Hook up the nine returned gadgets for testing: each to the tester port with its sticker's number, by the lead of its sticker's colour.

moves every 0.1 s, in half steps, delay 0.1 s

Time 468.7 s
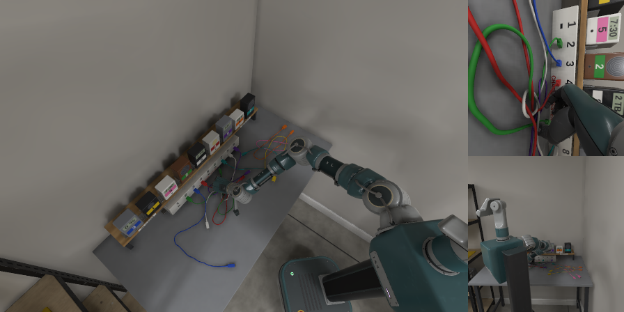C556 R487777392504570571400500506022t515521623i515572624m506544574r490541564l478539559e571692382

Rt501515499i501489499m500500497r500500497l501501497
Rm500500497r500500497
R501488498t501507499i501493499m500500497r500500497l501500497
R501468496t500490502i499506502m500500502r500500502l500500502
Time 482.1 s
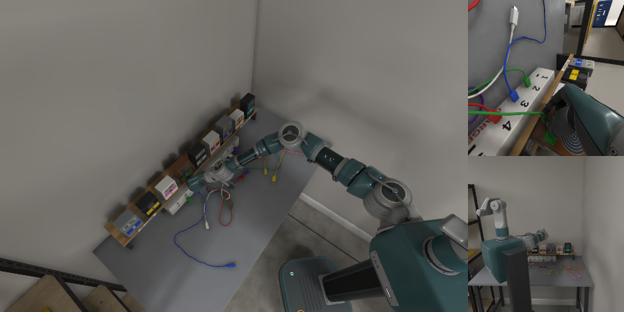C556 R452751381448562559436519425000t499539620i517550624m507545563r490543556l478542551e558667380

hold
hold
R503496497500500500500
hold
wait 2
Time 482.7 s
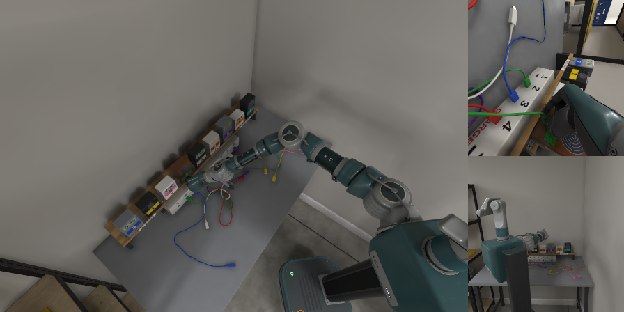C556 R452751381449562559436518426000t499539620i517550624m507545563r490543556l478542551e558668380

Rt517523492i505477487
Rt507510498i501490496
Rt500499500i500501500
hold
Rt501498500i500501500
Ri500501499
Rt502496501i499504500
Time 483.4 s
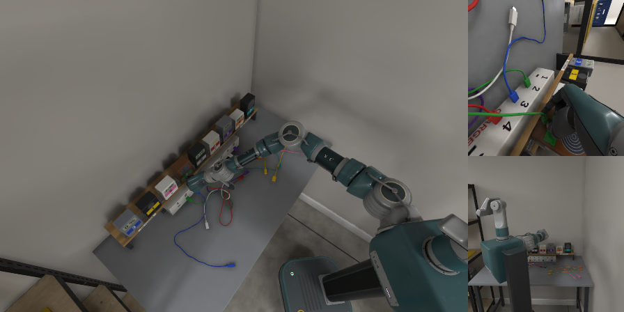C556 R452751381449562559436518425000t498536620i517553625m507545563r490543556l478542551e558667380

Rt510488503i498514500m500501503r500500503l500500503
Rt514485504i498519500m500499506r500499504l501498505
Rt512491502i499514500m500497506r500496505l501497504
Rt507497501i500505500m499498506r500498505l501498504
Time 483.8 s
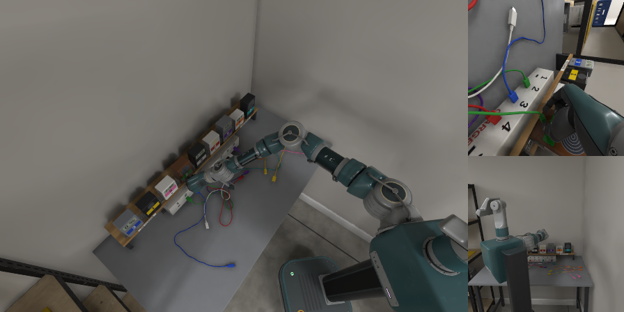C556 R452751381449562559436518425018t509524624i515569625m507545567r490542559l479541555e558667380

Rt503500501i500499501m499500505r500500504l500500503
Rt502500501r500501503l500500503
R513486488500498500500m500500502r500500502
R526470478500496500500
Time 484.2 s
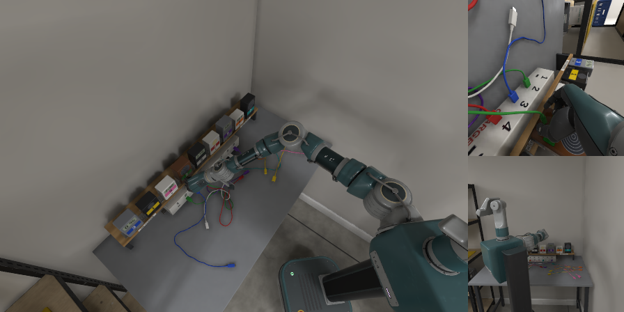C556 R453751381449562559436518425019t514523625i515571626m506544573r490541564l479539559e559667381

R550464481500484500500m500500501r500499501
R576472494498470499500t501500500
R603488513496454500500r500500501
R621502527494440500500
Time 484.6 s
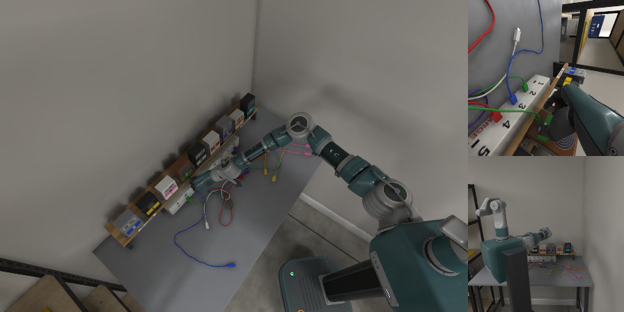C556 R464745378440563550449518416019t515523625i515571626m506543574r490540566l479539559e572660390

R630514535492432499500e587488537
R634520536491430496500
R637526540492430493500
R633522540494430493500
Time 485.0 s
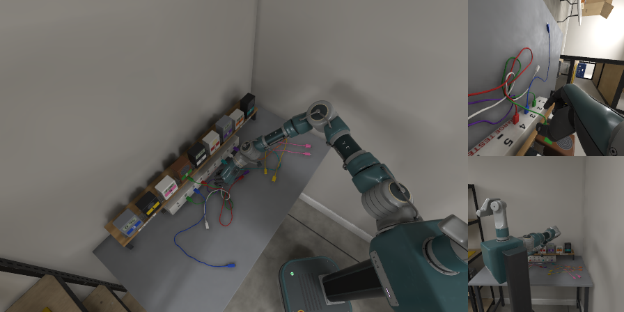C556 R490748384425565512494512401019t515523625i515571626m506543574r490540566l479539559e589659397

R631528539494430493500
R627530538494430493500
R623532536497430492500
R623534536497430492500
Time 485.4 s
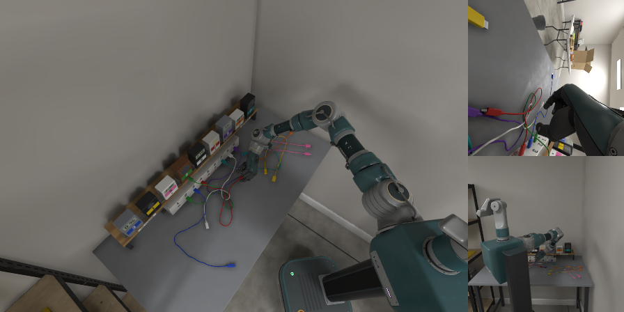C556 R517754390431567472544507410019t515523625i515571626m506543574r490540566l479539559e588662397

R622534534497432492500e477556487
R620534533497432490500
R628538536500432489500
R609534529499442491500
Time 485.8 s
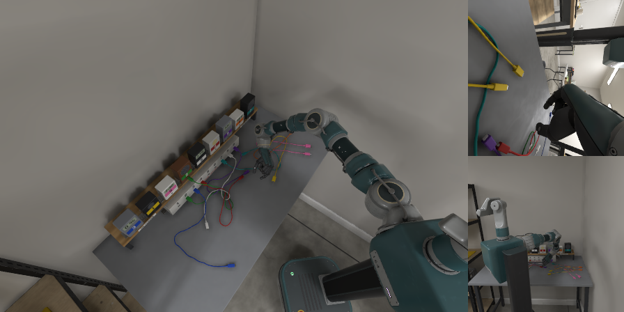C556 R543762397457570443581502442019t515523625i515571626m506543574r490540566l479539559e584671394

R571520516500458496500
R550514509501470496500
R528506505501484498500
hold
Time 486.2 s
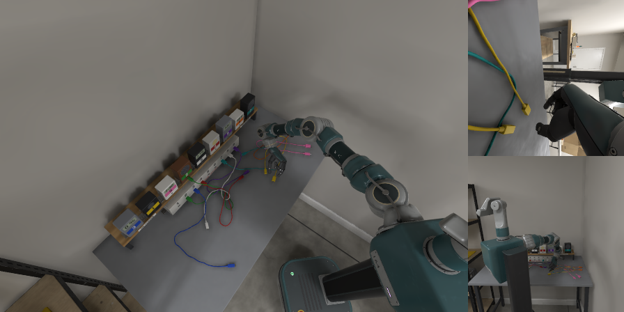C556 R557766400476571433594500466019t515523625i515571626m506543574r490540566l479539559e582674393

hold
hold
R500518496502500501500
R498538495
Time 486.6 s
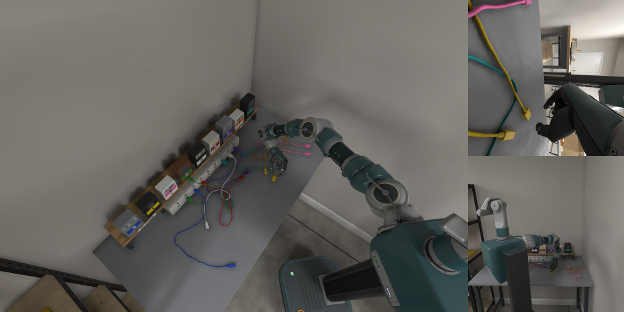C556 R558766400477571433594499467019t515523625i515571626m506543574r490540566l479539559e581675392

R499544493502500501500
R500538496
R503522497
hold
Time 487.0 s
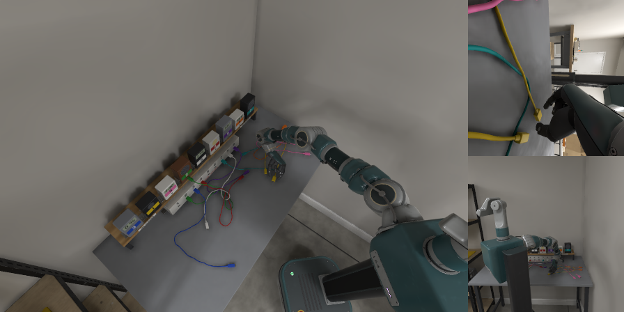C556 R557775400477571434594500467019t515523625i515571626m506543574r490540566l479539559e577685388

hold
hold
hold
Rt500504500i500496500
R503500497t500506500i500494500
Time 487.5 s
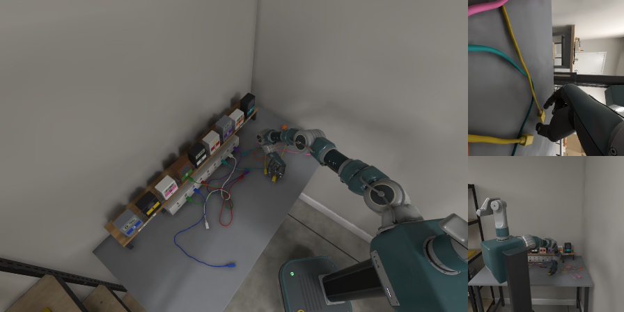C556 R557776400477571434594500467018t515524625i515570626m506543574r490540566l479539559e577685388

R503502499t500506500i500494500
R503504499t500506500i500494500
R503504497t500505500i500494500
Rt500505500i500493500
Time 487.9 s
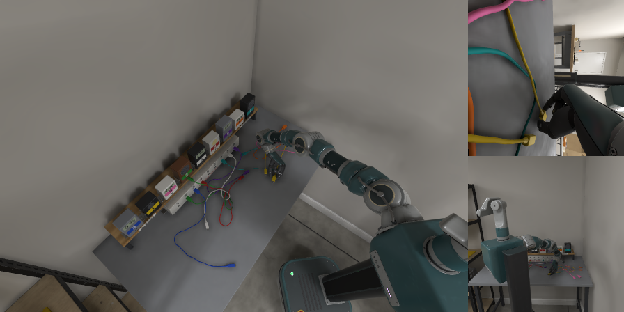C556 R557777401477571434594500467008t514530625i515564626m506543574r490540566l479539559e577688386

R502502494500500500500t501506499i501492499
Rt501503499i501495499
R500500494t501509497i502489496m500500499r500500499
Rt502515495i503482493m500500497r500500497l500500497
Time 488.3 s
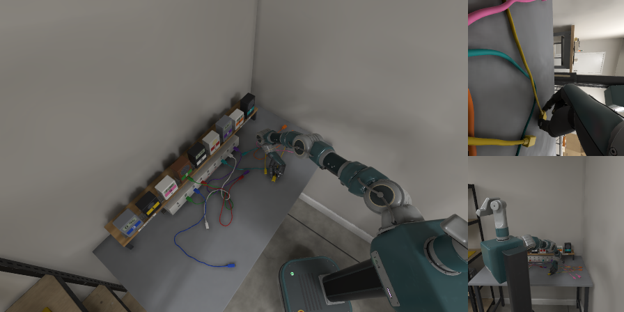C556 R557777401477571433594500467005t514533624i515562626m506544574r490540566l479539559e576689386

Rt503519494i504479492l501500497
Rt502518494m500500497r500500497
Rm500500497r500500497l501501498
Rm500500497l500500498
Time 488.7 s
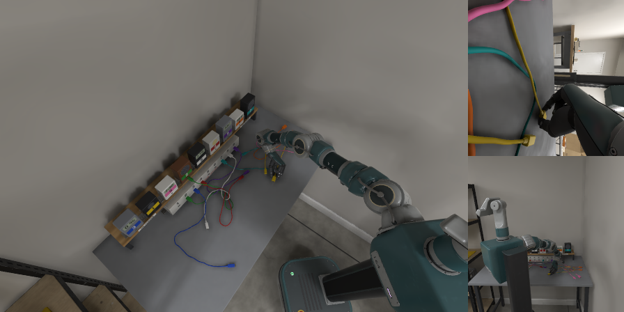C556 R557776401477571433594500467004t515534624i516561626m506544570r490540562l479540556e576688386

Rm500500497r500500497l500500498
R503496497500500500500t502520493i503478491m500500497r500500497l500500498
R501484496t503521492i504476490m500500497l500501498
R503468497501500503500t503519493i503479492m500500497r500501497l500501498
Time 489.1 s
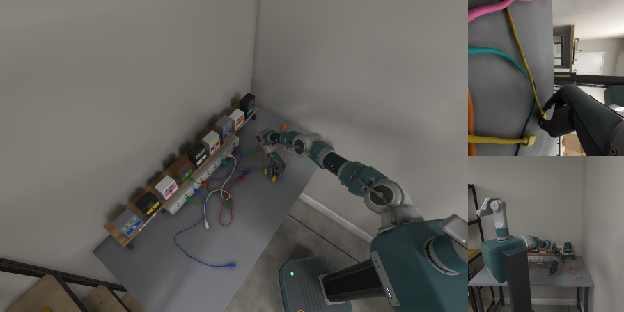C556 R557776401477570433594499467004t514533624i515560626m506544566r490540559l479540553e577687386

R507444503501508503500t502512496i503486495m500500497l500501498
R513426510499516502500t501510497i502488496m500500497
R518414520497530501500t501511497i502487496m500501498r499501499l500501499
R523404529497542503500t502515496i502485495
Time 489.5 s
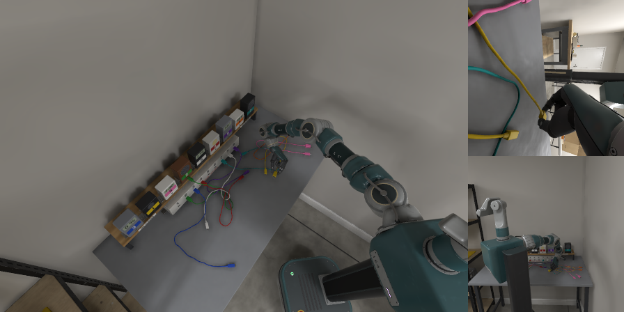C556 R558762403468570436590500456005t515533624i516560626m506544563r490541557l478541551e586671395

R528392537494554504500t502517494i503483494r499502499
R531384540494560504500t502519493i503481493
R525376536494560504500t502521492i503479491
R516370524495554507500t503523491i504476490e618438500
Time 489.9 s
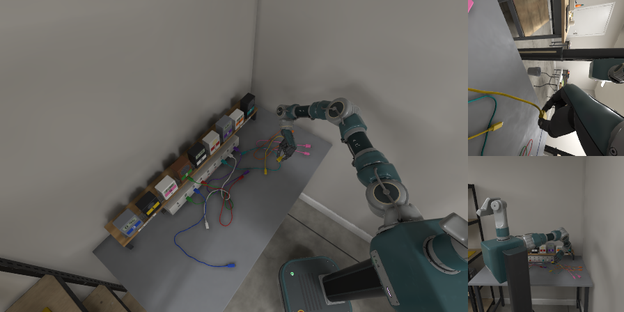C556 R563738413442567453564501423004t515533624i515560626m506545563r490543556l478542551e610655400

R503366510495544507500e610446488
R492366499496534505500e588456484
R481370488499522504500
R473372481499514504500
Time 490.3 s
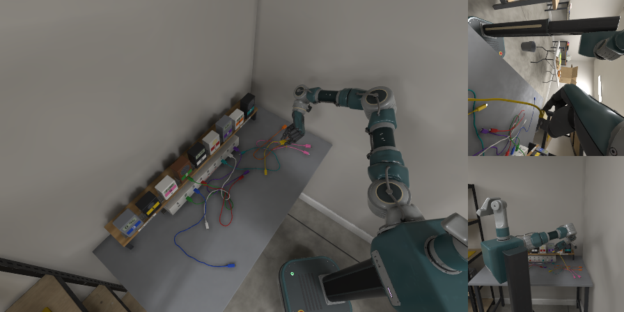C556 R561710414430564469542501409004t515533624i515560626m506545563r490543556l478542551e632643397

R467372474497508503500
R465374469496506505500
R462376465
R462376465499500504500
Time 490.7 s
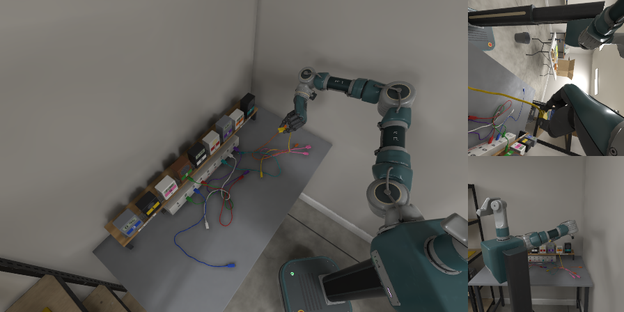C556 R553683408427562471537501407004t515533624i516560626m506545563r490543556l478542551e637636393

R462376465499500504500
R461376463499500504500
R461376463499500504500
R460378465499500504500
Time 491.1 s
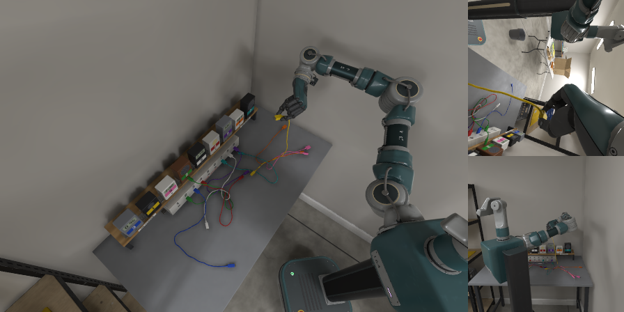C556 R545656401426560471537501407004t515533624i516560626m506545563r490543556l478542551e635630392

R462378465498500506500
R464380466
R469394470499500504500
R472410474499500504500
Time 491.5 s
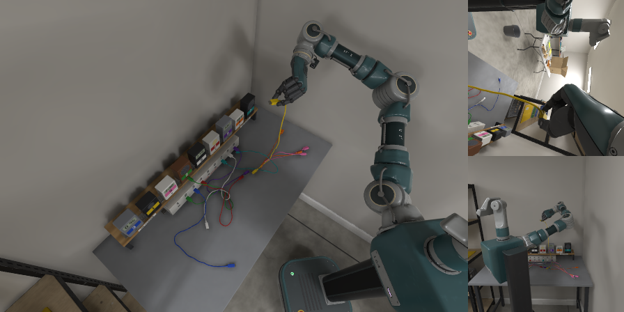C556 R537631395425559470538501407004t515533624i516560626m506545563r490543556l478542551e627625392

R478432478
R487452484
R495474491
R500490496
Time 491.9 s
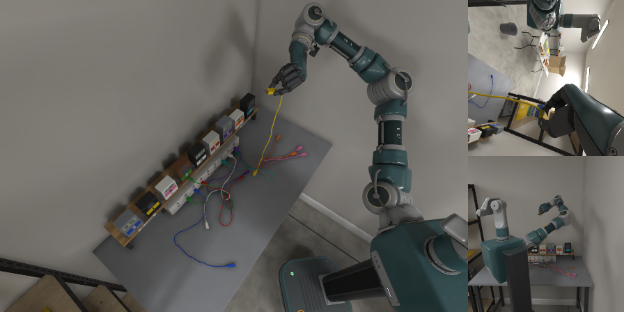C556 R533620392424558470538501407004t515533624i516560626m506545563r490543556l478542551e622621391

hold
R501498496499500502500
hold
hold
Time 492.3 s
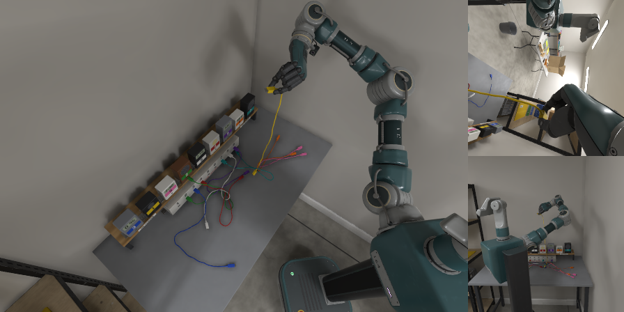C556 R533620392424557469538501407004t515533624i516560626m506545563r490543556l478542551e622621392

hold
hold
hold
R503496497
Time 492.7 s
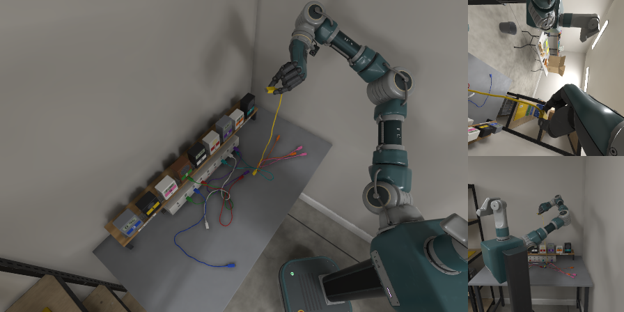C556 R533620392424557469538501407004t515533624i516560626m506545563r490543556l478542551e622621392

R505480498499500504500
R507458499496500509500
R512432498494500515500
R513414499493500519500
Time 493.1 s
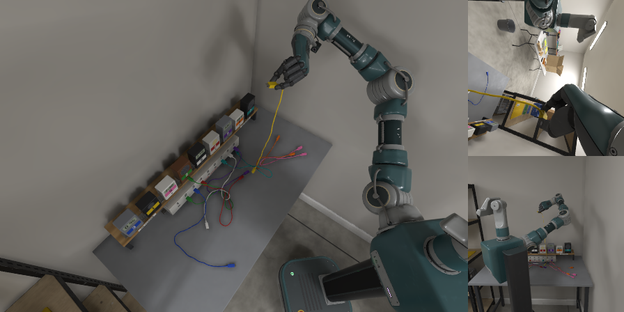C556 R534612392420551468538501407004t515533624i516560626m506545563r490543556l478542551e622620391

R514406497492500520500
R514408497492500520500
R512422498493500519500
R509438499494500515500
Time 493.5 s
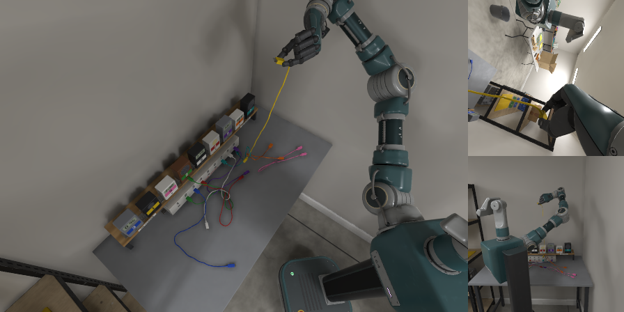C556 R537592392414537465538501407004t515533624i516560626m506545563r490543556l478542551e619615389

R505466498
hold
R501500496
hold
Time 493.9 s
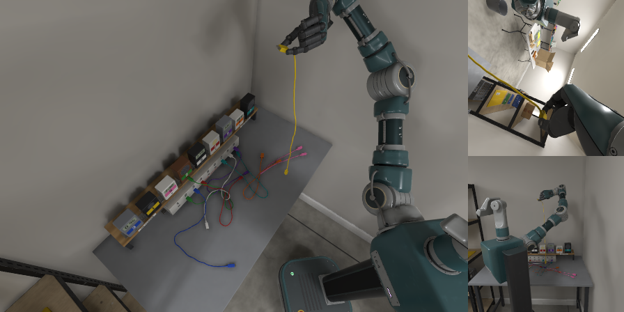C556 R537588392413534465538501407004t515533624i516560626m506545563r490543556l478542551e617613388

hold
hold
hold
R500502494
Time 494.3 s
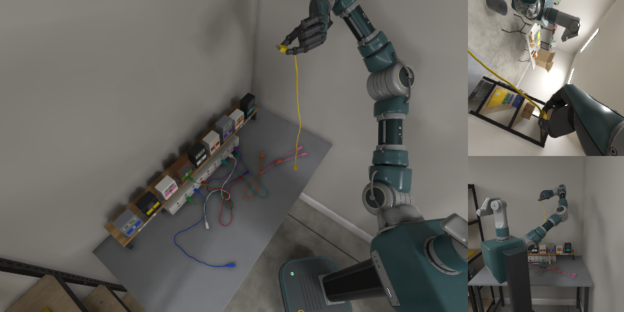C556 R537588392413534465538501407004t515533624i516560626m506545563r490543556l478542551e618614388

hold
hold
hold
hold
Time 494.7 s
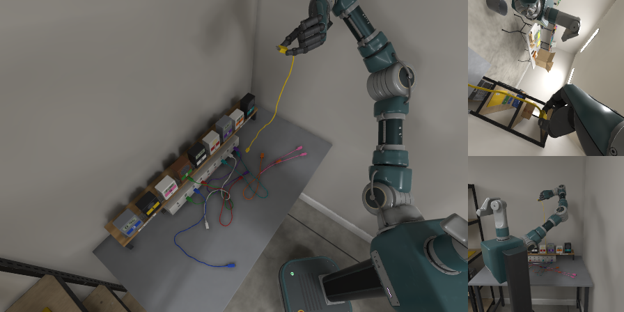C556 R537588392413534465538501407004t515533624i516560626m506545563r490543556l478542551e618614388

hold
hold
hold
hold
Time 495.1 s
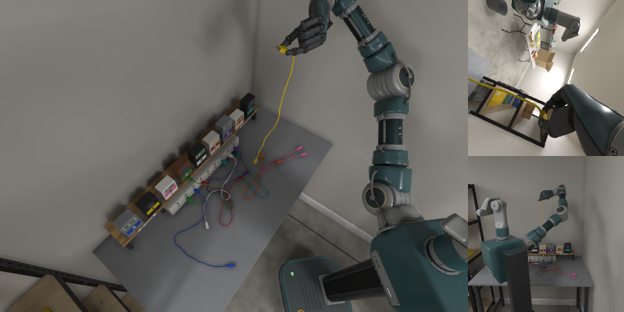C556 R537588392413534465538501407004t515533624i516560626m506545563r490543556l478542551e618614388

hold
hold
hold
hold
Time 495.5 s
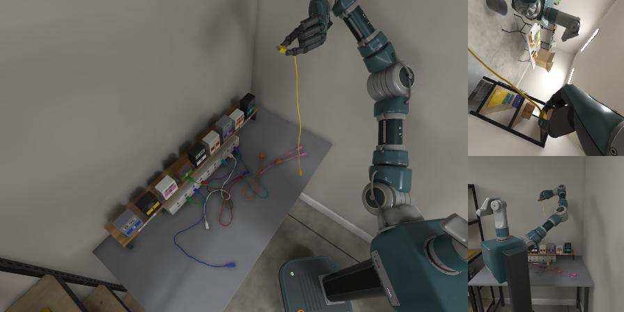C556 R537588392413534465538501407004t515533624i516560626m506545563r490543556l478542551e618614388

hold
hold
hold
Rt504522492
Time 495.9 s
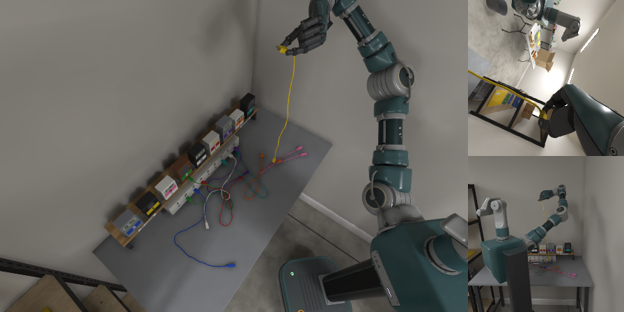C556 R537588392413534465538501407004t515533624i516560626m506545563r490543556l478542551e618614388

hold
hold
hold
hold
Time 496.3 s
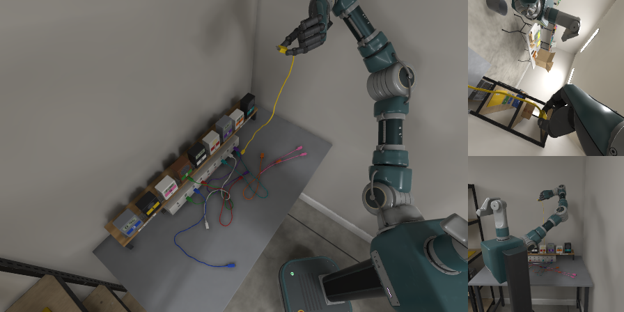C556 R537588392413534465538501407004t516533624i516560626m506545563r490543556l478542551e618614388

hold
hold
hold
hold
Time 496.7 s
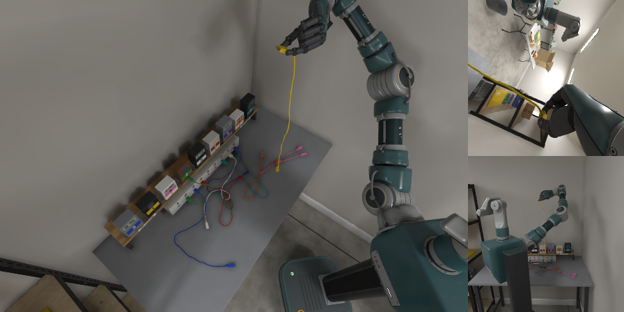C556 R537588392413534465538501407004t516533624i516560626m506545563r490543556l478542551e618614388

hold
hold
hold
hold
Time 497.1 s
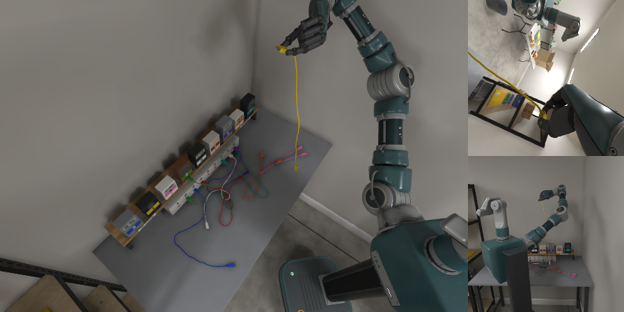C556 R537588392413534465538501407004t516533624i516560626m506545563r490543556l478542551e618614388

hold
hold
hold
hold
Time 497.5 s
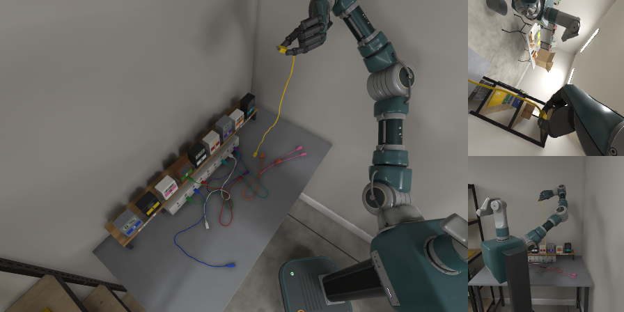C556 R537588392413534465538501407004t516533624i516560626m506545563r490543556l478542551e618614388

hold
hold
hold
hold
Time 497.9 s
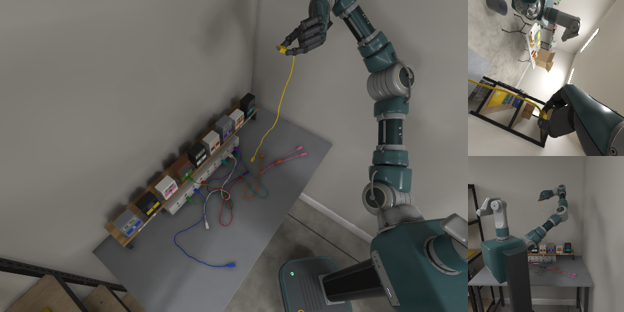C556 R537588392413534465538501407004t516533624i516560626m506545563r490543556l478542551e618614388

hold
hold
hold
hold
